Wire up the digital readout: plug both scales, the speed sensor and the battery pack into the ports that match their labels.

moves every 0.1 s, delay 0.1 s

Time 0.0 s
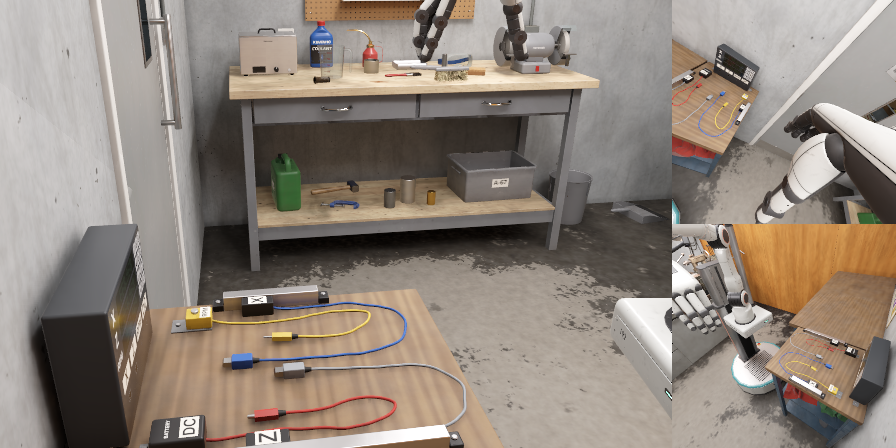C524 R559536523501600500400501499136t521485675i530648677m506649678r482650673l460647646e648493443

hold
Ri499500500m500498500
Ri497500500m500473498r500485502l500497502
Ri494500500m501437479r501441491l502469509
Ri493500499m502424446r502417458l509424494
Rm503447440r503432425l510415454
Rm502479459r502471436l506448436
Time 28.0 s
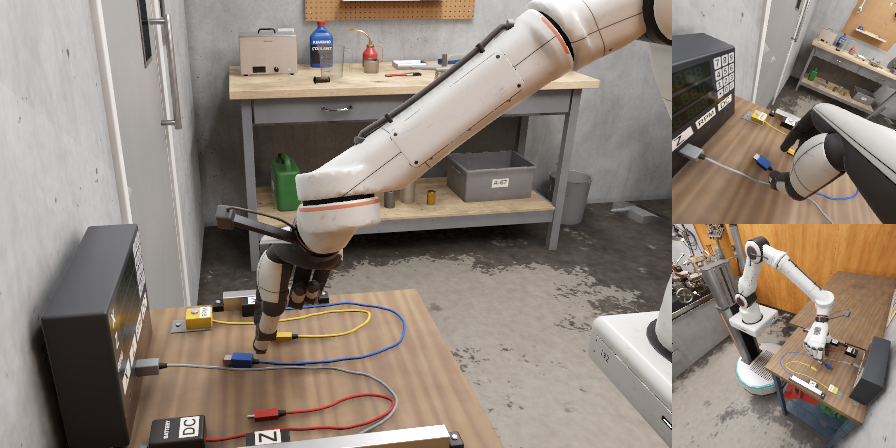C524 R475619437474596496486500599024t522535676i521599678m509562605r486557594l470556585e589507426

hold
hold
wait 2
R498501501500503500500
R495504501500507500500
R492506500500510500500
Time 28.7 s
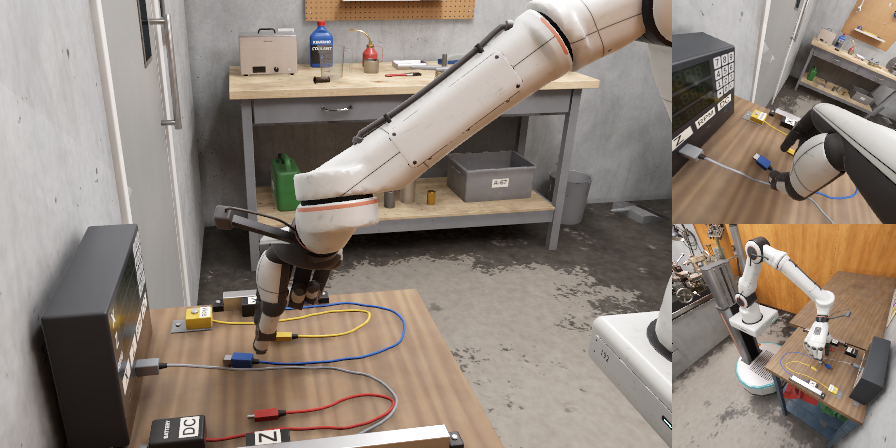C524 R475620437474597497488500599024t522535676i521599678m509562605r486557594l470556585e588507425

R490508499500512500500
R490510500500512500500
R491512501500511500500t500502500i500497500
R495513501500507500500t500508500i500492500
R499513500t500511500i501488500
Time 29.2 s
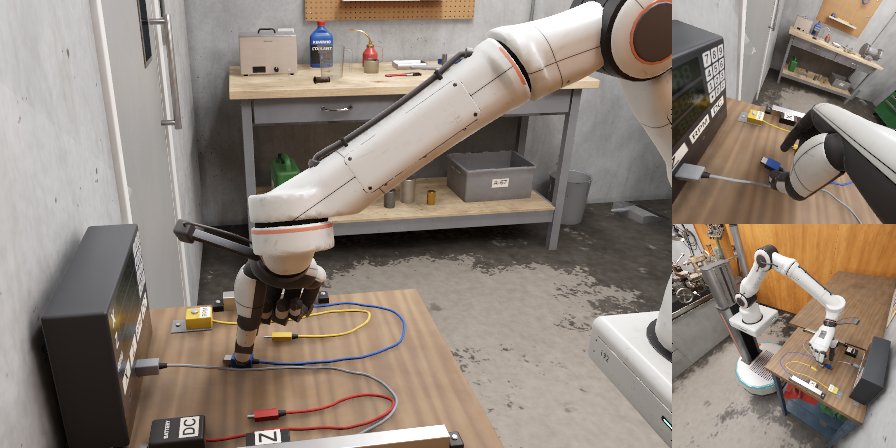C524 R469625436475597503509500600023t522535676i521599678m509562605r486557594l470556585e578516422

R501510500t500511500i501488500
R501506501t500503499i500495499l501500499
R501503501t500499500i500498500l501500500
Rt500499500i500499500
Rt500507498i501492498m500500498r500500498l500500498
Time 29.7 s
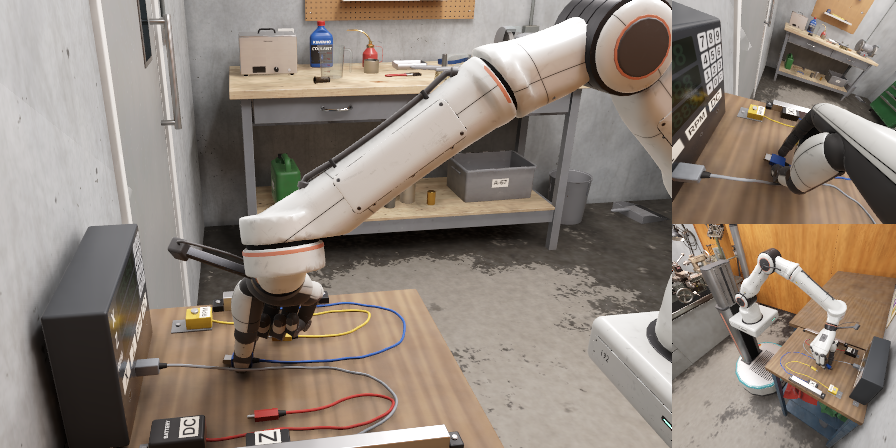C524 R469630436475597503511500599007t522546676i522586678m509562605r486557593l470556584e575519421

Rt500501500i500498500m500500501r500500501l499500500
Rt500499500i500501500m500500501r500500501
Rt500505499i500494498m500500499r500501499l501500500
Rt501514496i502486495m500499495r500500496l501501496
Rt502519495i503482494r500500496l501501496
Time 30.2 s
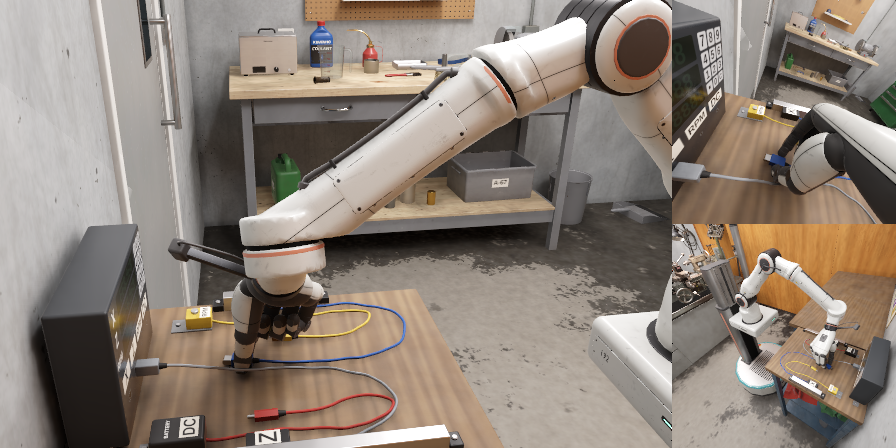C524 R469630436475597503511500599005t522546676i523583677m509562605r486557593l469556584e575518421

Rm500500495r500500496l501501496
Rm500500495r500500496l501501497
Rr500500496l501501497
Rm500500496r500501496l500501497
R500498500m500500496r500501496l500501497
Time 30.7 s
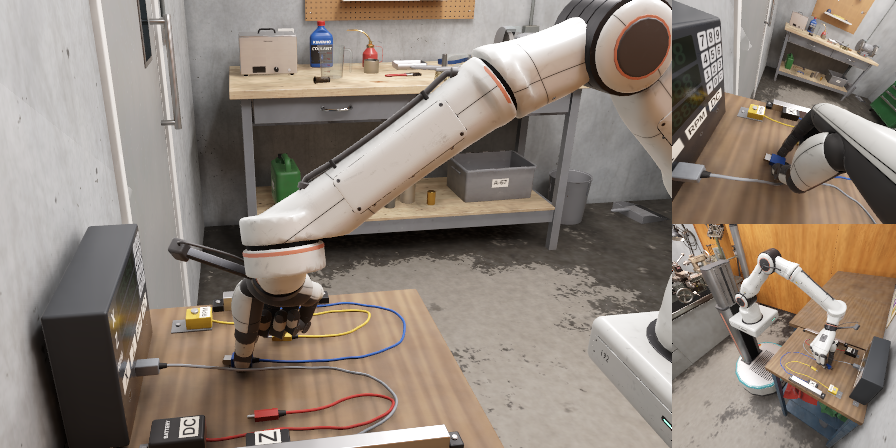C524 R469630436475597503511500599002t522548676i523582677m509562597r486557586l470557578e575518421

R501493500
R501487501m500500496r499501496l500501497
R501480501
R501476499m500501497r499502498l500501498
R500476488500497500500
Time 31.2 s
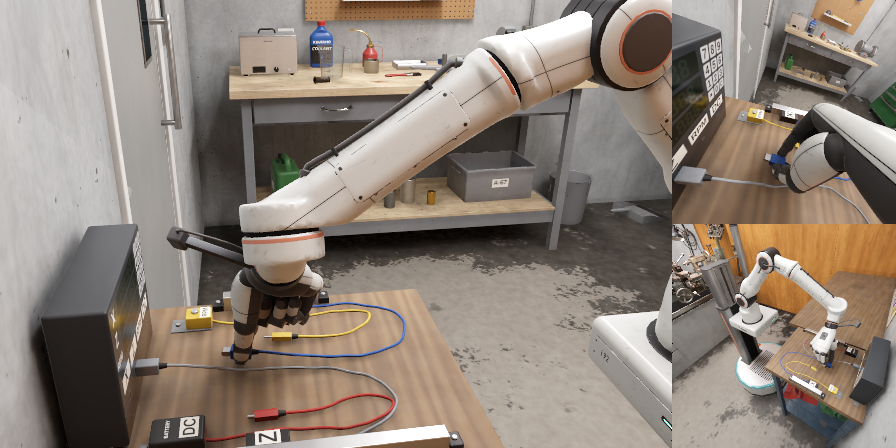C524 R469625436475597503511500599002t522548676i523582677m509562591r486558581l469559573e577517422

R498480477500494500500m500502498r500502499l500500499
R496487467500492500500
R496495463500491500500
R496498461500490500500
R495499463500490500500
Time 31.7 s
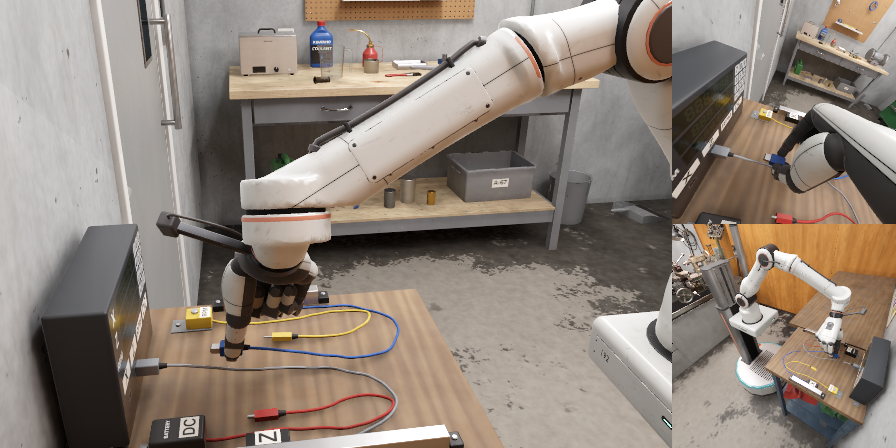C524 R467617421475597500498499600003t522548676i523582677m509564589r486560580l469559572e580515417

R491504471499492500500
R487509482499495500500
R487509493
R490506498
R496503500
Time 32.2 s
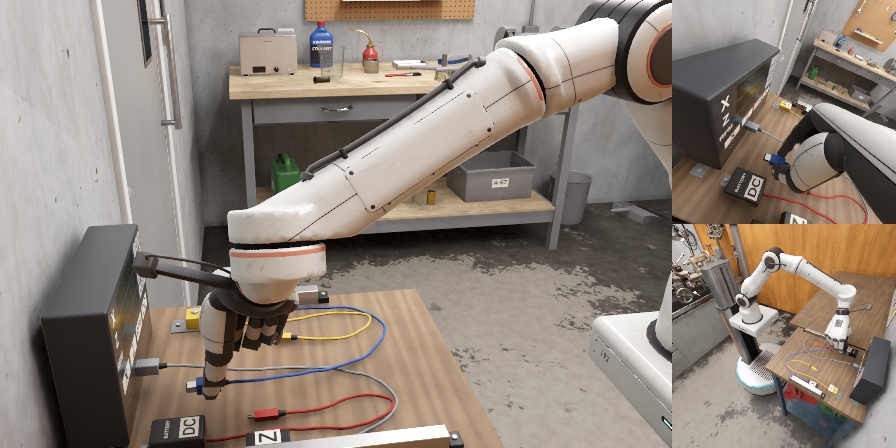C524 R461620409476597498488499599003t522548676i523582677m509564589r486560580l469559572e576520413

hold
hold
hold
hold
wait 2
R494498501500502500500
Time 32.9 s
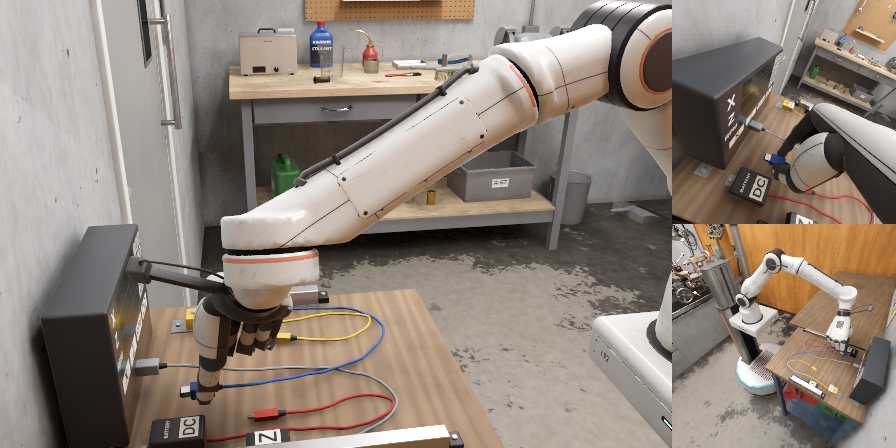C524 R461621409475597497488500599003t522548676i523582677m509564589r486560580l469559572e576520413

R488498500500503500500
R483499499499503499500
R482498498499503499500
R483498499
R485499499
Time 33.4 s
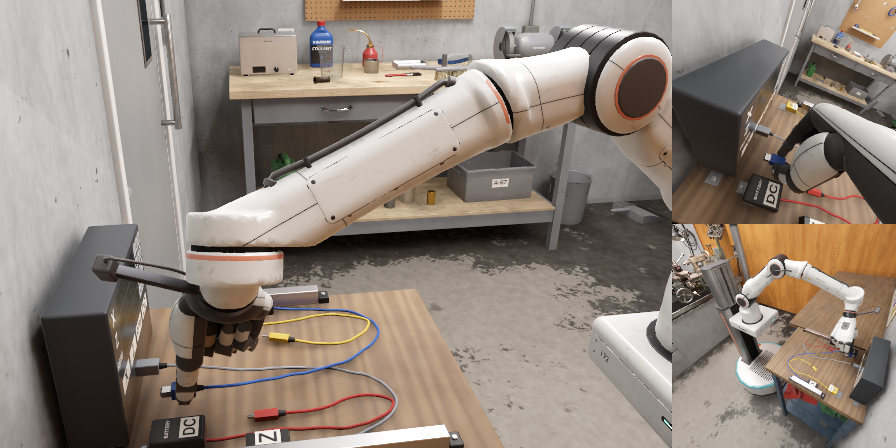C524 R454621408476597498493501600003t522549676i523582677m509564589r486560580l469559572e570528411

R489499500500500501500
R493499500
R498499500
hold
hold
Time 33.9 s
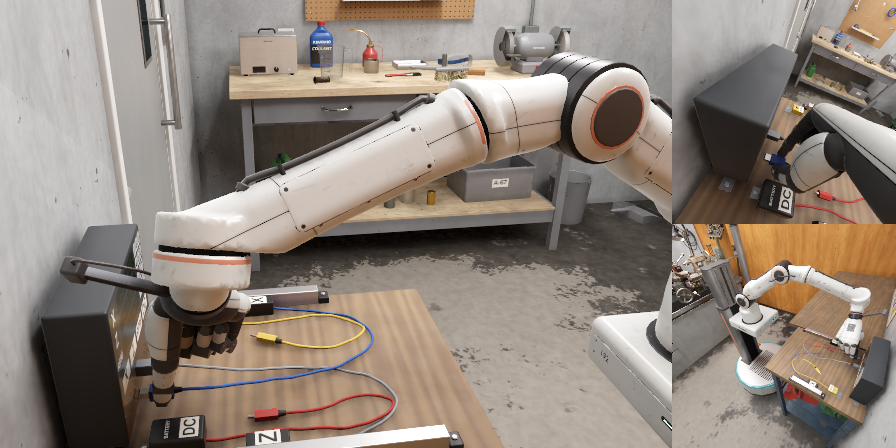C524 R448621407476597498493500600003t522548676i523582677m509564589r486560580l469559572e566533410

hold
hold
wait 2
R497499500t502520493i502481493
R494499500i503480493
R495500500t503522493i504479493
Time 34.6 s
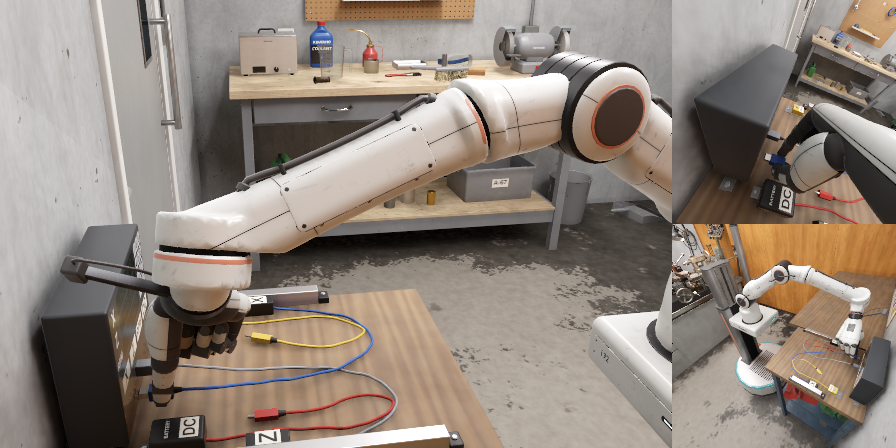C524 R448621407476597498493500600003t522549676i523582677m509564589r486560580l469559572e566534410

R496500500i504479492
R497499500
R497499500
R498499500
R497498500
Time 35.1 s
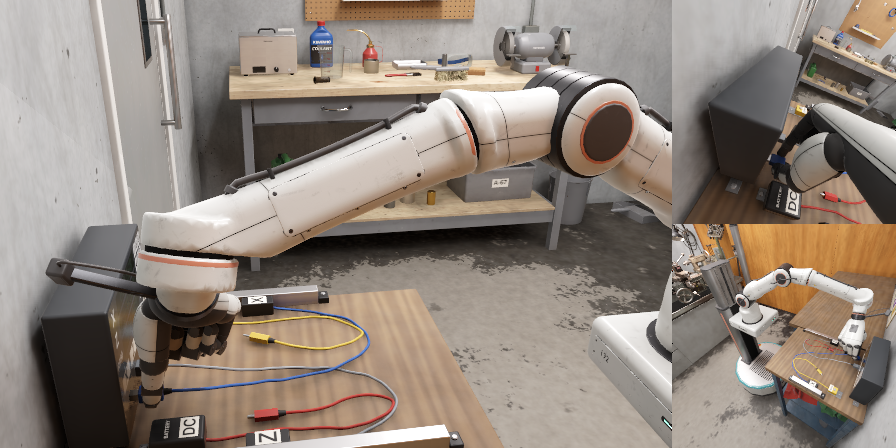C524 R445621407476597498493500600003t522549676i524582678m509564589r486560580l469559572e564537410

R497499500
R496499500
R496499500
R497499500
hold
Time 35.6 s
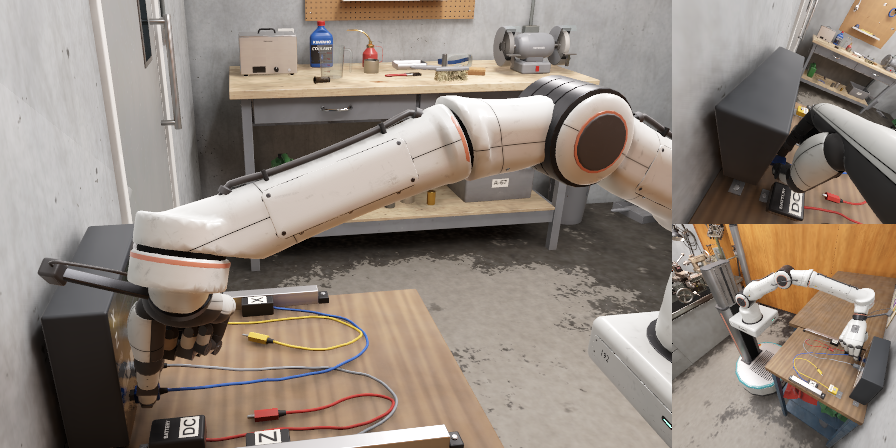C524 R444621407476597498494500600002t521550676i523583678m509564589r486560580l469559572e562540409

R498499500
hold
hold
R500499500t505519493i503479492
R502499500t504514496i502485495
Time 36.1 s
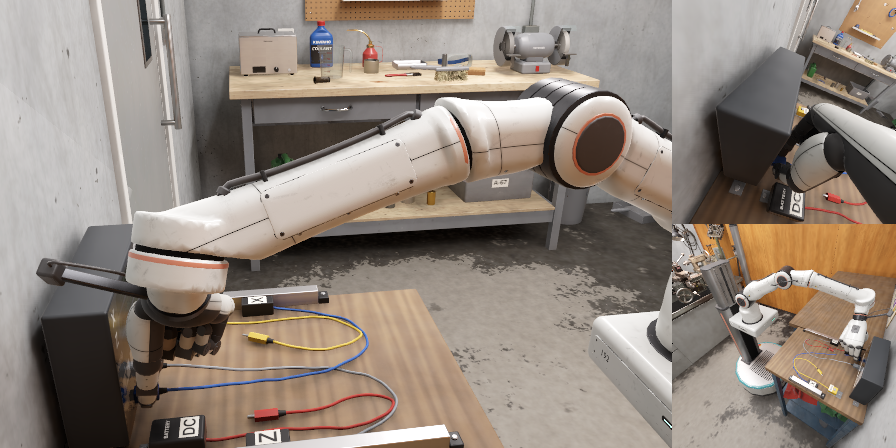C524 R443621407476597498494500600002t520550676i523583678m509564589r486560580l469559572e562540409

Rt501505499i501495499
Rt499500500i500501500
Rt499499500i500501500
R501499501t500499500i500501500
Rt500498500i500502500
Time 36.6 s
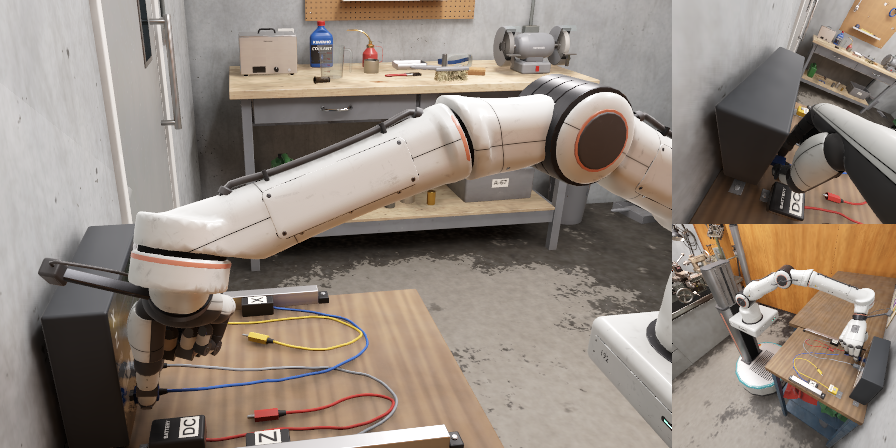C524 R444621407476597498493500600006t520548676i523585678m509564589r486560580l469559572e563539409

Rt500497499i500503499
Rt500497499
Rt500498500i499503500m500497504r500500504l501498504
Rt501498501m500499505r500498505
Rm500499511r500496506l501497508
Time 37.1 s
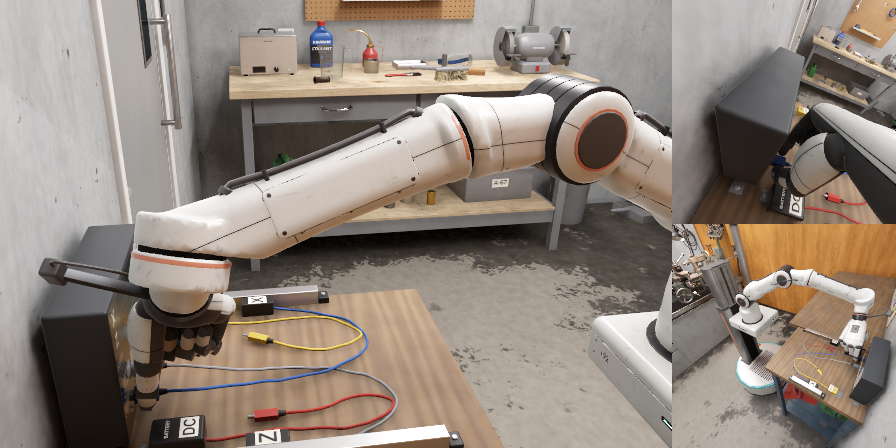C524 R444621407476597498493500600010t520544676i523589678m509562592r486560583l469558575e563539409

R502499501m500501507r500498508l500499505
R504499501i499500500m500500504l500500505
R508499500500497500500m500500503r500501505l501500502
R513499499500495500500t501502500i500498500m500499506r500500504l501499504
R515499500500494500500t500504500i500495500
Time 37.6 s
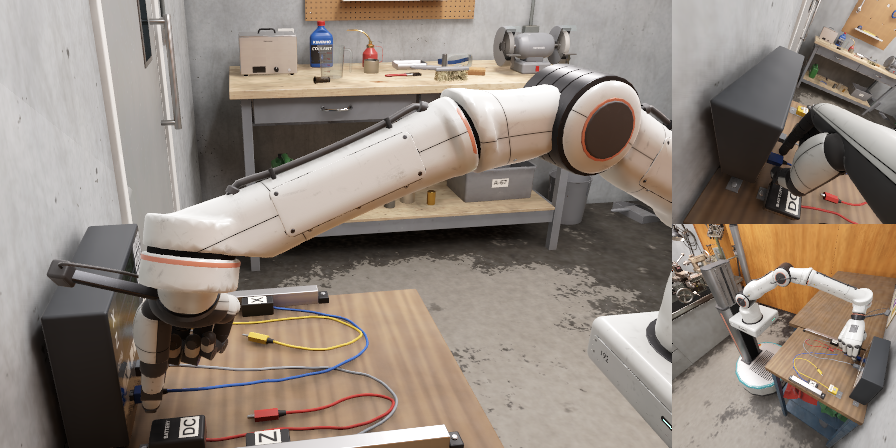C524 R446621406476597497490500600011t521543676i522590678m509562601r486558592l469556582e564536410

R514499500500495500500
R509499501500497500500t500504500i500495500
Rt500503500i500495500
R500500501t500503500i501495500
R498499500t500503500i501494500
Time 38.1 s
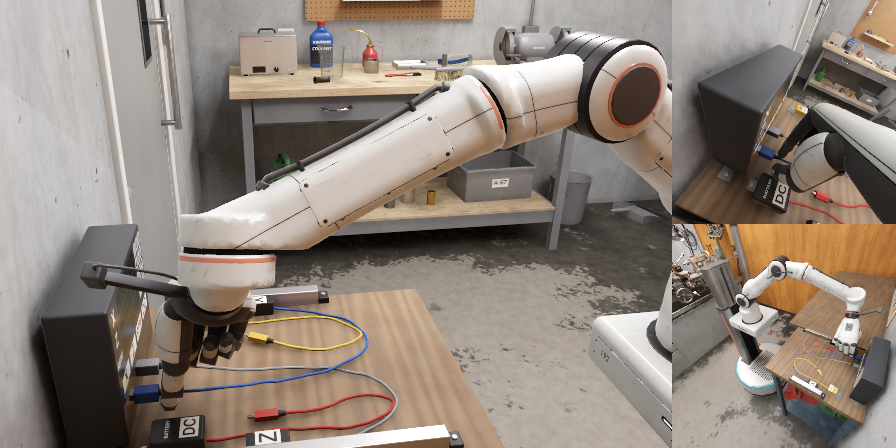C524 R450621406476597496484500599002t521549676i522582678m509562605r486557594l470555585e569528411

R497499500t500504501i500499500
R496499500t500504500
R496499500t500505500
R496498500t500505500
R495498500t500505500
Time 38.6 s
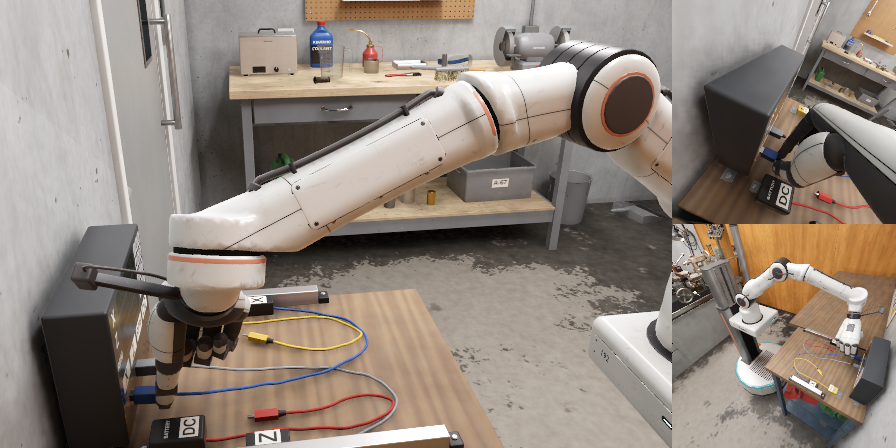C524 R449621406477597496485500599000t522555677i522582679m509562605r486557594l470555585e568531411

R494498500t500505500
R494499499t500503499i501493498
R493499499t501507497i502487496m500500497r500500497l501501498
R492498498t502508497i502486496m500500495r500500496l501500496
R491498498t502509497i502485496r500500496l501500496
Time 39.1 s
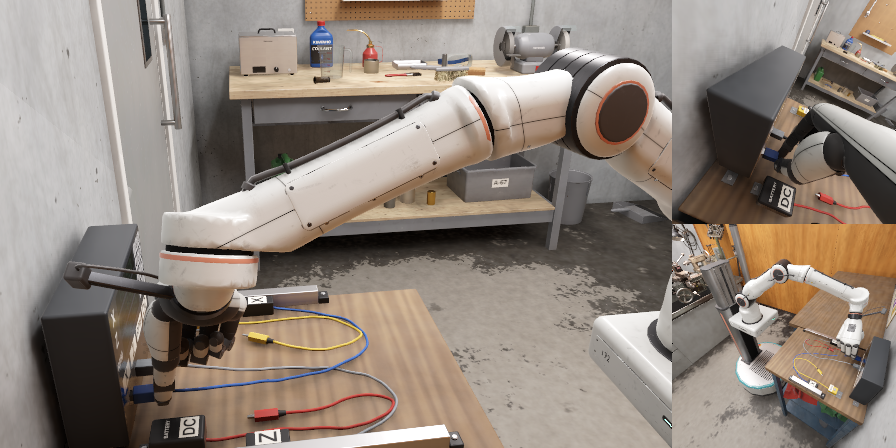C524 R448621406477597496486500599000t520559676i522583679m509562603r486557592l470556583e566533410

R492499498t502504499i501491498m500500495r500500496l500500496
R491499498l500501498
R490499498m500500498r499501498
hold
hold
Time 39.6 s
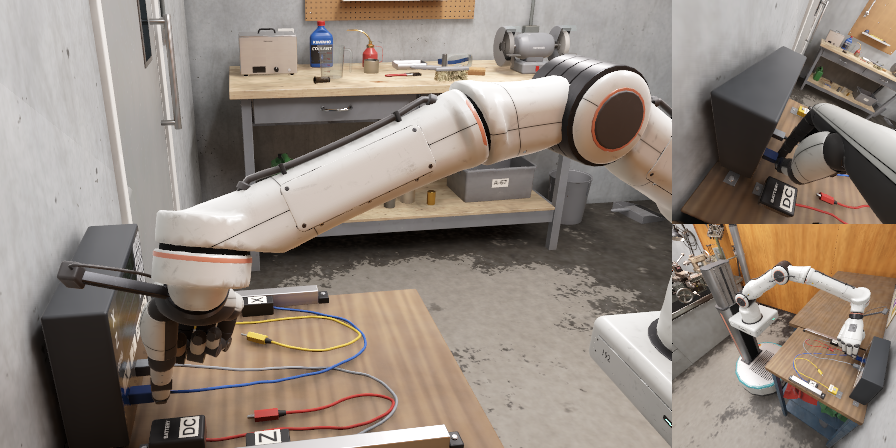C524 R447621406478597497486500599000t519560676i522581679m509562598r486558588l470557579e565534410

R497499499m500500501
R503499500t503497500i501497498m500500502r500500501l501500501
R503500500t502484501i500508499m500499504r500500503l500500502
Rt501476501i499516499m499499505l500500502
Rt500479501i499517500m499499504r500500503l500500502
